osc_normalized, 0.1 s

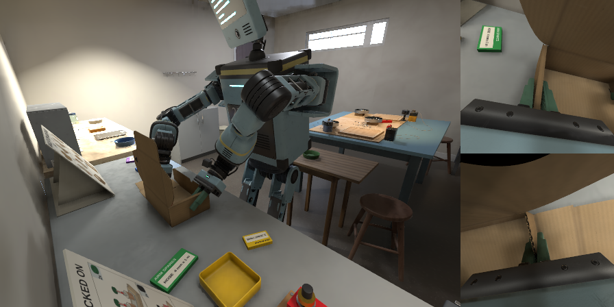R 502 -126 17, 30 -1 -96, -3 -100 0, 3. L 477 98 44, 82 -2 -57, -2 -100 1, 14. Base. Camera 771 636 455, -62 -70 -36, -74 67 -4

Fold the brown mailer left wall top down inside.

[0.000, 0.000, 0.000, 0.000, 0.000, 0.000, 0.92, 0.003, 0.002, 0.001, 0.003, 0.002, -0.004, 0.82, 0.000, 0.000, 0.000]
